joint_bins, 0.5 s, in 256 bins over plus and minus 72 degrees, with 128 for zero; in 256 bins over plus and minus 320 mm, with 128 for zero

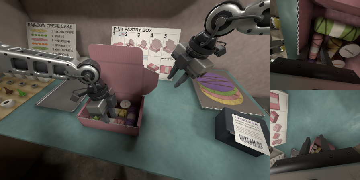R joints 122 33 -112 102 -67 64 -66, 461 -72 161, 17 25 -95, -76 -59 -29, 32. L joints 109 52 -119 124 -76 64 -25, 330 152 28, -12 -21 -97, 99 0 -13, 39. Torso joints 309. Base. Camera 122 15 390, 74 14 -66, 18 -98 0

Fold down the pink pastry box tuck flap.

128 128 128 128 128 128 128 75 136 131 135 128 139 138 127 91 128 128 128 128
